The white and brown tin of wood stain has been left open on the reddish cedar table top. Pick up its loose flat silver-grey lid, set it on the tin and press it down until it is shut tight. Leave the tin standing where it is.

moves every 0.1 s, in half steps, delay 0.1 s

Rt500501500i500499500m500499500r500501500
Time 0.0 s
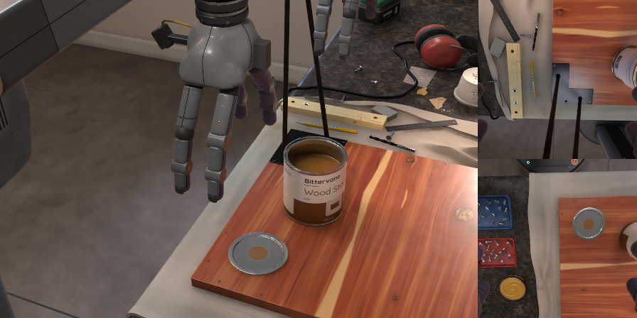C537 R491622419500600500540500592151t522413676i522587676m478587676r478413676e412574346 L541629519500600500461500408151t522588676i522412676m478412676r478588676e457592577

R501508506500490500500t500509500i500491500m500491500r500509500
R504520517500474500500t500512500i500488500m500488500r500512500
R508534529500466500500t500510500i500489500m500489500r500511500 L500500500
R511544538500464500500t500507499i500490499m500490499r500510499
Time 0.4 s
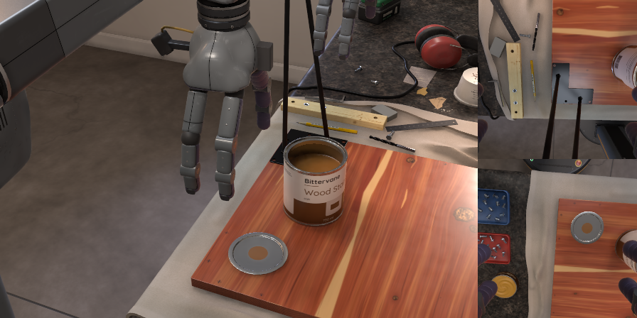C537 R492626422500600500524500597131t522424676i522575676m478575676r478425676e415577347 L541629519500600500461500408151t522588676i522412676m478412676r478588676e457592577

R513554542500464500500t500505500i500489500m500489500r500511500e528520518
R513558542500464500500t500505500i500489500m500489500r500511500e528520518
R511560540500464498500t500507500i500495500m500495500r500505500e528524518
R509562537500464498500t500508500i500496500m500496500r500504500e526528515
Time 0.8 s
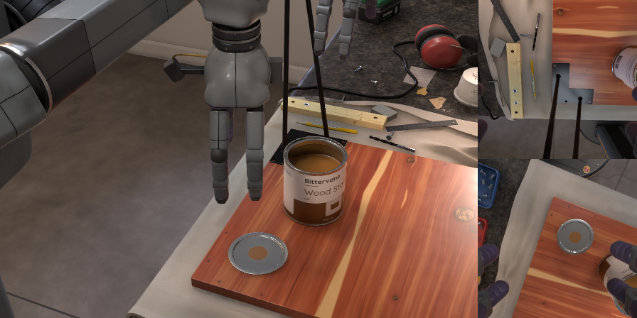C537 R494639431500600500496500600112t522432676i522563676m478563676r478437676e422582352 L541629519500600500461500408151t522588676i522412676m478412676r478588676e457592577

R509564537500464500500t500508500i500497500m500497500r500503500e526530515
R510564534502464500500t500504501i500487500m500487500r500513500e526532515
R510566532502464498500t500500499i500498500m500498500r500502500e523532513
R509568527500464498500t500503500i500494500m500494500r500506500e519530512
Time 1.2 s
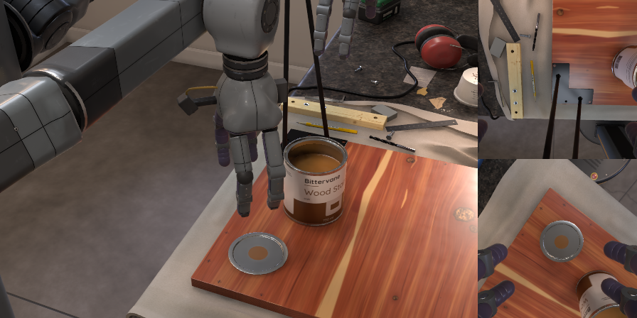C537 R497654439499600500468500595097t522439676i522555676m478555676r478445676e428589356 L541629519500600500461500408151t522588676i522412676m478412676r478588676e457592577

R505568525500464498500t500502500i500505500m500505500r500496500
R505570521500464498500
R504564517500464498500i500504500m500504500r500496500
R503558508500466500500
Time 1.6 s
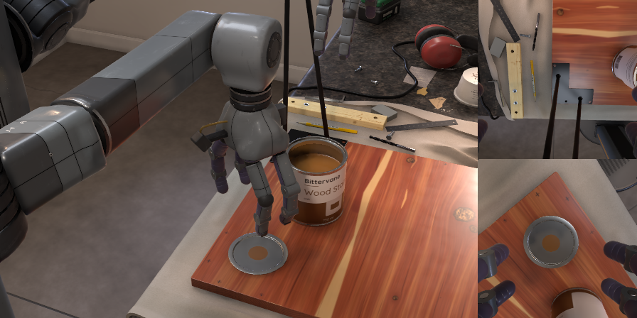C537 R498669444500600500443500582099t522440676i522559676m478559676r478442676e432597358 L541629519500600500461500408151t522588676i522412676m478412676r478588676e457592577

R501546504500474500500e506518503
R500530502e502508500
R498516500e500504498
R498506500
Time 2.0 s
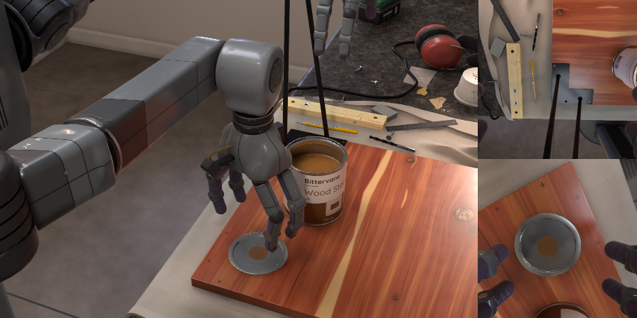C537 R498676445500600499433500575099t522440676i522559676m478559676r478441676e433599359 L541629519500600500461500408151t522588676i522412676m478412676r478588676e457592577

hold
hold
R501510490
R505520480
R505534480
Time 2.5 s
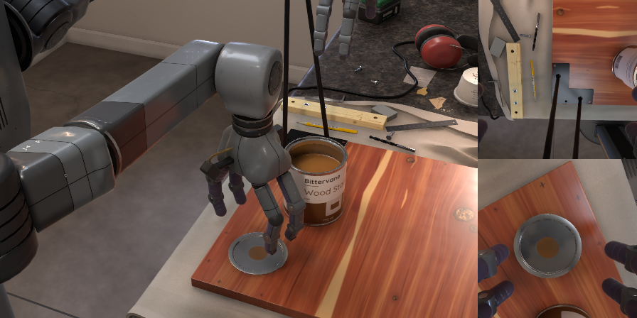C537 R498678443500600499434500575099t522440676i522559676m478559676r478441676e432601358 L541629519500600500461500408151t522588676i522412676m478412676r478588676e457592577

R502542484
R501538490
R501526496
R500518500
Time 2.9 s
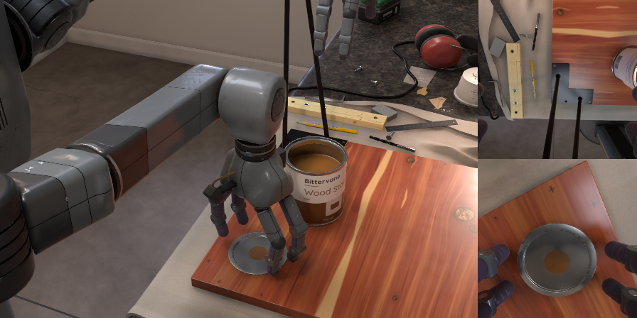C537 R499686440500600500434500575099t522440676i522559676m478559676r478441676e432604357 L541629519500600500461500408151t522588676i522412676m478412676r478588676e457592577

R498514500
R500508500
R500506500
Rt500506500i500497500m500496500r500504500
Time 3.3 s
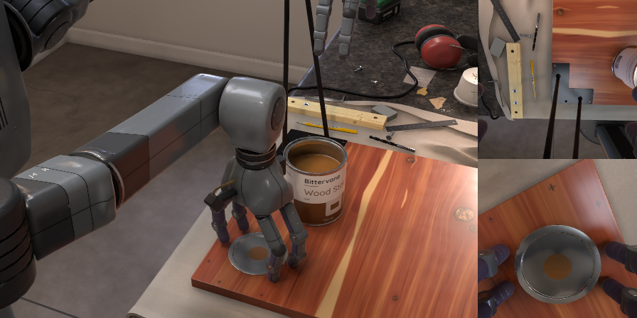C537 R499688441500600500434500575099t522440676i522559676m478559676r478441676e432605357 L541629519500600500461500408151t522588676i522412676m478412676r478588676e457592577

Rt500513500i500489500m500489500r500512500
Ri500488500m500488500
Ri500488500m500488500r500512500
Rt500499500i500499500m500499500r500501500
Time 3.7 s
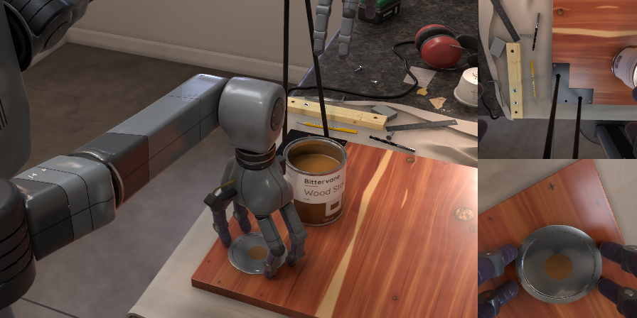C537 R499688441500600500434500575082t522451676i522552676m478552676r478449676e432605357 L541629519500600500461500408151t522588676i522412676m478412676r478588676e457592577

Rt500506499i500491499m500491499r500509499
Rt500508499i500489499m500489499r500510499
Rt500509499i500487499m500487499r500512499
Rt500507499i500487499m500487499r500512499
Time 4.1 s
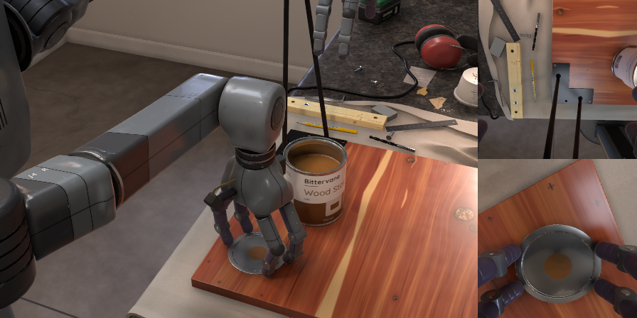C537 R499688441500600500434500575074t522455676i522549676m478549676r478452675e432605357 L541629519500600500461500408151t522588676i522412676m478412676r478588676e457592577

Rt500508499i500486499m500485499r500514499
Rt500509499i500485499m500484499r500515499
R501504496i500483498m500483498r500517498e498492500
R500490498t500510499i500482498m500481498r500518498
R500472498t500511498i500480497m500480497r500519497
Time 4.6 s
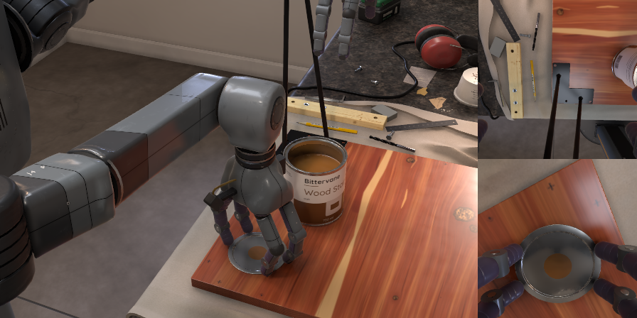C537 R499687441500600500434500575074t522455676i522548676m478549676r478452676e432604357 L541629519500600500461500408151t522588676i522412676m478412676r478588676e457592577

R500446500t500513498i500479497m500479497r500521497
R500428500i500478497m500478497r500522497
R501412504t500515497i500477496m500476496r500524496e496464503
R505404507i500476496m500475496r500525496e497458510
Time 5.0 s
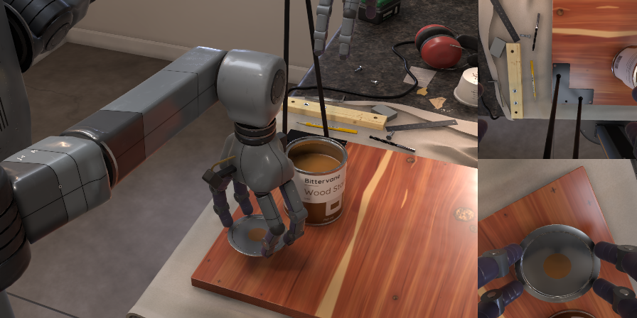C537 R499672441500600500434500575074t522455676i522548676m478548676r478452676e431598357 L541628519500600500461500408151t522588676i522412676m478412676r478588676e457592577

R514404516e503460523
R525410527e511464538
R540432547
R554460563
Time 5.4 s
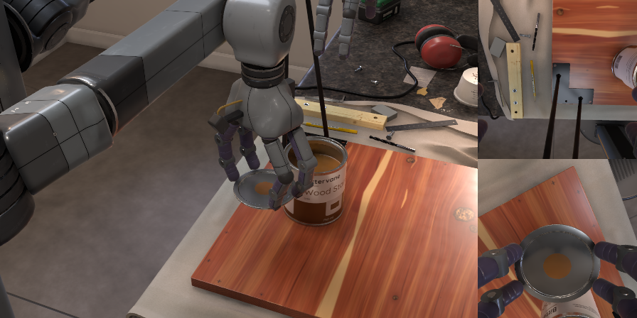C537 R505653447500600500434500575074t522455676i522548676m478548676r478452676e434591365 L541628519500600500461500408151t522588676i522412676m478412676r478588676e457592577

R565484573500500500500
R567500575e534506599
R558508568e526508594
R549508557e518510583
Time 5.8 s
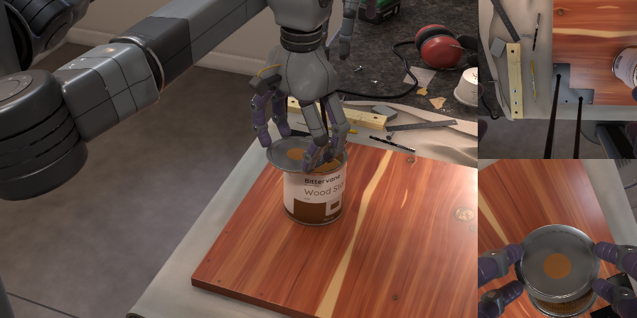C537 R519652463499600500434499575074t522455676i522548676m478548676r478452676e442592388 L542629519500600500461500408151t522588676i522412676m478412676r478588676e457592577

R535506541
R523504525
R513504512
hold
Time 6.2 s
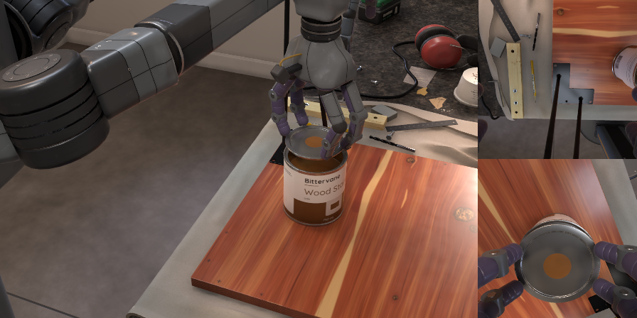C537 R524653470499600500434500575074t522455676i522548676m478548676r478452676e443594398 L541629519500600500461500408151t522588676i522412676m478412676r478588676e457592577

hold
hold
R498510500
R498520500
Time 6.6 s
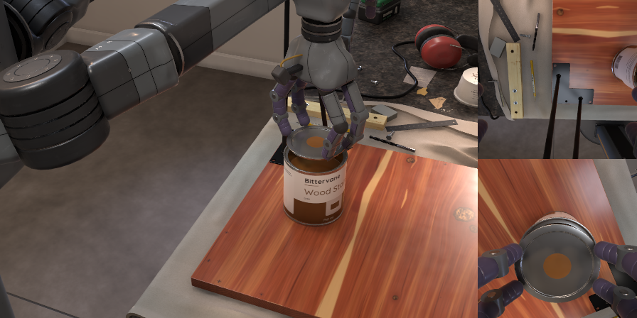C537 R524654470500600500434500575074t522455676i522548676m478548676r478452676e443595398 L541629519500600500461500408151t522588676i522412676m478412676r478588676e457592577

R500522498
R500516498
R498512500
R498510500
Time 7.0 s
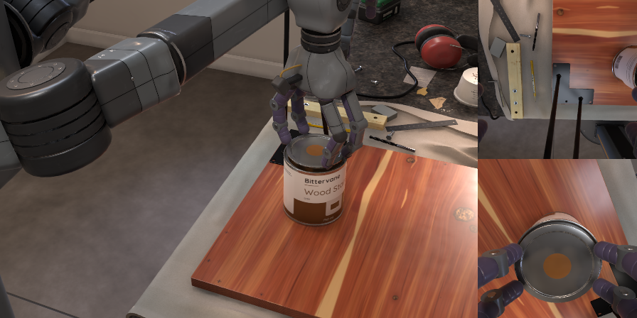C537 R524658470500600500434500575074t522455676i522548676m478548676r478452676e444596397 L541629519500600500461500408151t522588676i522412676m478412676r478588676e457592577

R500510500
R500512500
R500516498
R500520498
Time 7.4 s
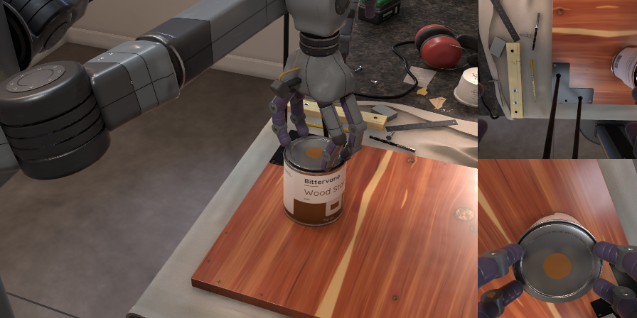C537 R524658470501600500434500575074t522455676i522548676m478548676r478452676e444597397 L541628519500600500461500408151t522588676i522412676m478412676r478588676e457592577

R500524500
R500528500
hold
R500526498
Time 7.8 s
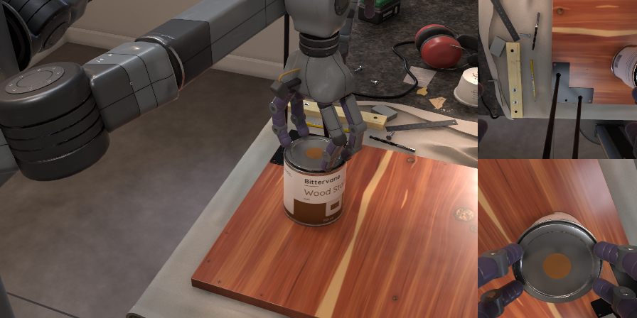C537 R524659470501600500434500575074t522455676i522548676m478548676r478452676e444597397 L541628519500600500461500408151t522588676i522412676m478412676r478588676e457592577

R500518498e500498500
R500510500
R498502500
R498494500
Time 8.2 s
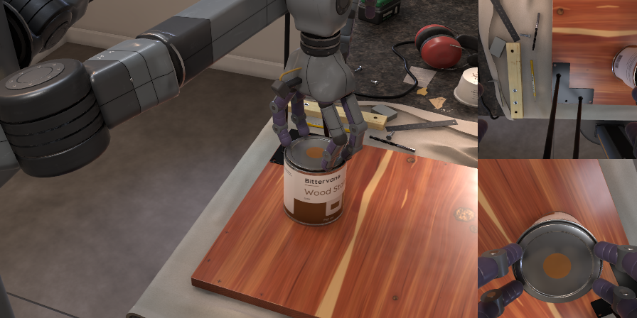C537 R524658470500600500434500575074t522455676i522548676m478548676r478452676e444596397 L541629519500600500461500408151t522588676i522412676m478412676r478588676e457592577

hold
R498492498
hold
hold
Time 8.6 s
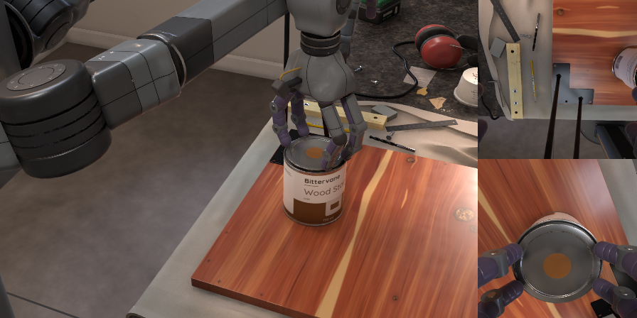C537 R524658470500600500434500575074t522455676i522548676m478548676r478452676e444596397 L542629519500600500461500408151t522588676i522412676m478412676r478588676e457592577

R500496500
R500500500t500510498i500482497m500482497r500518497
Rt499500500i500495500m500495499r500505500
Rt500493500i500504500m500503500r500497500
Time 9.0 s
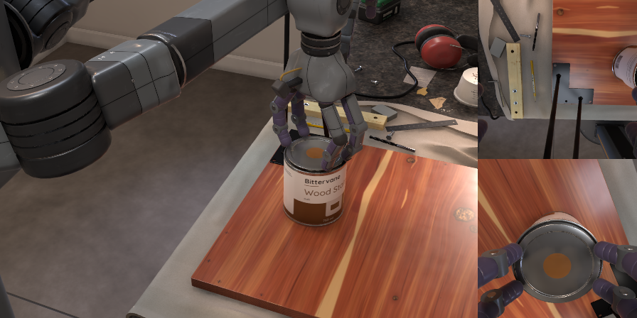C537 R524658470500600500434500575074t522455676i522548676m478548676r478452676e444596397 L541629519500600500461500408151t522588676i522412676m478412676r478588676e457592577

Rt500492500i500505500m500505500r500495500
Ri500506500
Rt500498500i500503500r500497500
R498498500t500497500i500504500m500504500r500496500
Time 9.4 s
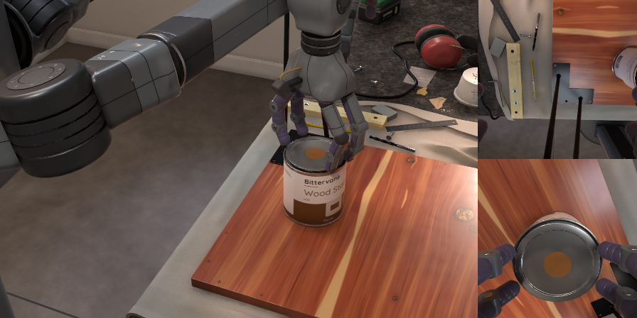C537 R524658470500600500434500575086t522447676i522553676m478553676r478447676e444596397 L541629519500600500461500408151t522588676i522412676m478412676r478588676e457592577

R498490500t500489500i500511500m500512500r500488500
R498480500t500486500i500514500m500514500r500486500
R496466499t500490500r500490500
R492452499
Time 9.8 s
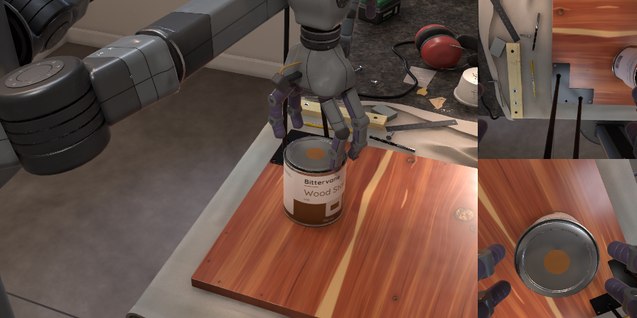C537 R524654470500600500434500575112t522434676i522566676m478566676r478434676e443595397 L541629519500600500461500408151t522588676i522412676m478412676r478588676e457592577

R484438498e491468495
R474430499e489464491
R466436498e488466484
R462446499
